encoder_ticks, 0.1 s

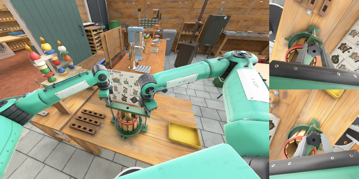R joints 102 42 -104 131 -89 86 -15, 421 -166 247, 3 -11 -99, -98 -21 0, 35. L joints 78 25 -76 103 81 -101 153, 549 52 248, 0 -1 -100, 98 -21 0, 35. Torso joints 677. Base. Camera 136 -20 695, 72 -17 -67, -23 -97 0
3212,2530,868,3536,1040,3032,1880,35,2940,2331,1189,3216,2974,899,3793,35,677,0,0,2048

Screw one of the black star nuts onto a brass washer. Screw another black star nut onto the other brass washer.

3211,2527,866,3534,1040,3035,1881,53,2938,2331,1188,3216,2974,900,3792,25,677,0,0,2048
